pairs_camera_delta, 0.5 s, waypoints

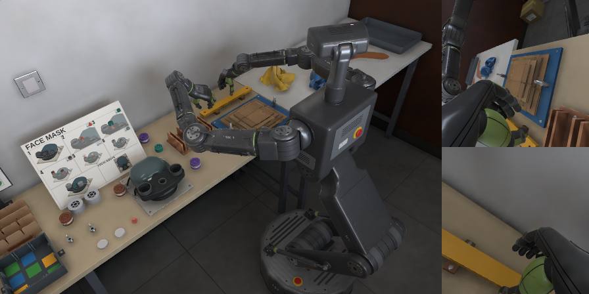R 27 -297 1827, 0 76 65, -65 -49 58, 62, tips 15 8 125, 21 85 126, 4 85 125, -12 86 121, -28 88 109. L -74 -185 1591, 3 43 90, -99 11 -2, 26, tips 15 -26 124, 21 -68 125, 4 -67 125, -13 -68 122, -28 -70 110. Base. Camera 1128, -7 -73 -69

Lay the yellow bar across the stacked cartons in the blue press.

R: position x=+0 y=+19 z=+17 grip=-10 thumb thumb_x=+1 thumb_y=+5 thumb_z=+0 index index_x=+0 index_y=-3 index_z=+0 middle middle_x=+0 middle_y=-3 middle_z=+0 ring ring_x=+0 ring_y=-4 ring_z=+0 little little_x=+0 little_y=-4 little_z=+0 | L: position x=+0 y=+0 z=+0 rotation rx=+0.1 ry=+0.1 rz=+0.4 thumb thumb_x=+0 thumb_y=+0 thumb_z=+0 index index_x=+0 index_y=+1 index_z=+0 middle middle_x=+0 middle_y=+0 middle_z=+0 ring ring_x=+0 ring_y=+0 ring_z=+0 little little_x=+0 little_y=+0 little_z=+0 | base forward=+1 left=+0 turn_left=+0.0
